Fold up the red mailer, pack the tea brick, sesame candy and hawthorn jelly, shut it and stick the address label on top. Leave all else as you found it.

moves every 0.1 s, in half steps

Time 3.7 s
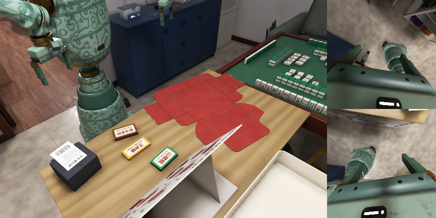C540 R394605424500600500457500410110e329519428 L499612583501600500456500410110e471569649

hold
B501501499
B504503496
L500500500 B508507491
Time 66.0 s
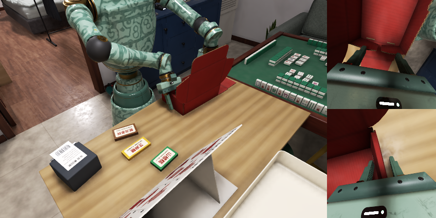C540 R507663440525586455419493441044e438583431 L549648482500600500438500579082e548610552

R500496496 L501516498
R502492496 L498516499500500500495
R503494499 L500520500
L499520502501500503492
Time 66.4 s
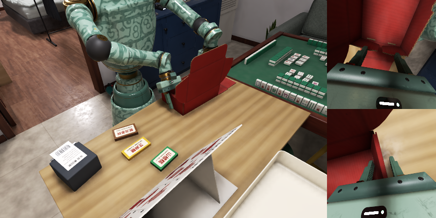C540 R507661440526585454419493442044e438582431 L549648482501600499438501579070e547610552

R501500498 L499522502
hold
L499520502
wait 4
R502504496
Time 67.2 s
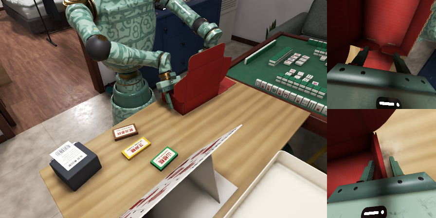C540 R507661440526584453419493442044e438582431 L549648482501600499438502579070e547611553

hold
hold
hold
R502510496
R502518496
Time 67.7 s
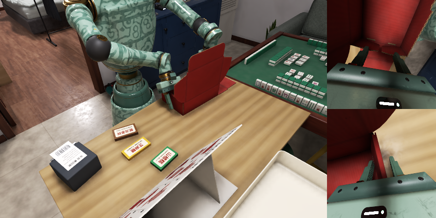C540 R507662440526584453419493442044e438582431 L549648482501600499438502579070e547611553

R501522498 L497520501504500502500
R502524496
R502522496
hold
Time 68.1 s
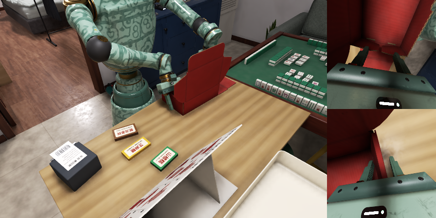C540 R507663440526585454419493442044e438583432 L549648482501600499438501579070e547611552

hold
R502506494496500498492
R502494494496500498480
R500488494
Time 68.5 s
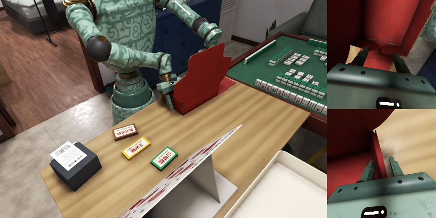C540 R507663440525585455419493442044e438583432 L549648482501600499438501579069e547611552

R498488495493502501474
R494492493490508509500
R491496490488512512500 L499520502
R495496491492508509500
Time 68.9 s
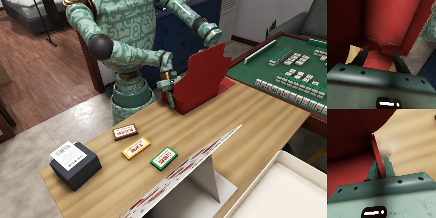C540 R506661439519583448417486446020e440582433 L549648482501600499438501579070e547611552

R498498495
R498508495
R498516495
R498518495
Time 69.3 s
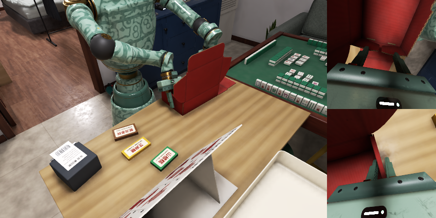C540 R505661439518583447417484446020e441582433 L549648481501600499438501579069e547611552

R498522495
R498524495
R497524497
hold
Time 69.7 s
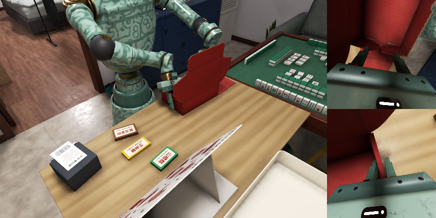C540 R505662439519583448417485446021e441583433 L549648481501600499438501579070e547611552

R498520495
hold
hold
R500530496
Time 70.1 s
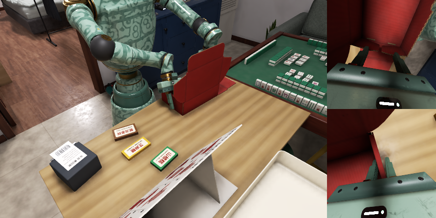C540 R505663439518583448417485446021e441583434 L549648481501600499438501579070e547611552

R500538496e512516512
R498538495
hold
hold
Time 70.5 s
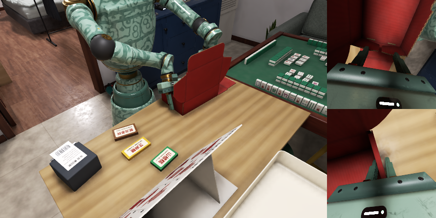C540 R505664439517585450417485446021e441583434 L549648481501600499438501579069e547611552

hold
hold
hold
R500514494491502501510 L498496504
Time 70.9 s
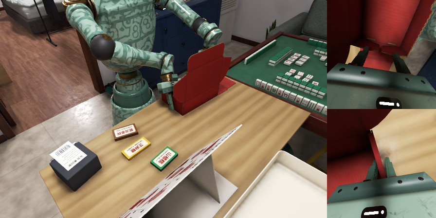C540 R505664439517585450417485446021e441583434 L549648481501600499438501579069e547611552

R500498494492502499505 L497474507502496501480
R504492495497498492500 L499466517500484500500
R507494499504492486500 L499474528502470501469
R506496502506488485500 L503484529502464501500
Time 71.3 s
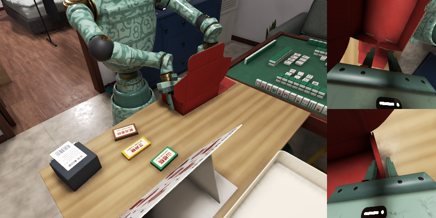C540 R506663439522585452418489444026e439582432 L549643485501600500429501571035e552606555

R505496504509488484488 L507490525499464502491
R505496504507492488500 L510496522499466502500e510496522
R503496503505496493493 L514498519502466501494e507496518
R500498500502498496486 L516500518502464501500e508494517
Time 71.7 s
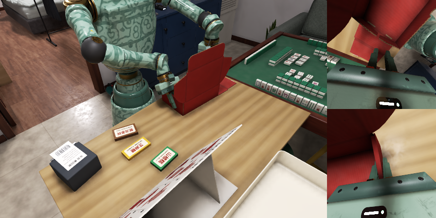C540 R507662439532585458421499438009e433582429 L552642490500600500413500549020e555604560

R499500502 L517502516500464500495
L519504517500464500500
L519504517500464500495
R496500498 L519504517500464500500
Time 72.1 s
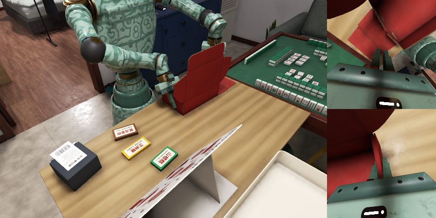C540 R507662439533585458422500438009e433583429 L556642494500600500403500522010e557603564

R493500495 L518502514500464500500
R489500491 L521504513500466500500
R485500489 L521506513500466500496
R487500490 L522506514500464500500
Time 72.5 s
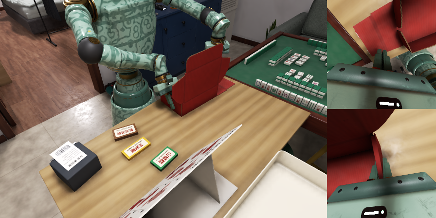C540 R505662438533585458422500438009e431582428 L560643496500600500400500495003e558602568

R492498494 L522504514500464500495e502500512
L523506512500464500500e501502509
R498500499 L526508511500464500500e502500510
L528508510500464500500e503498508
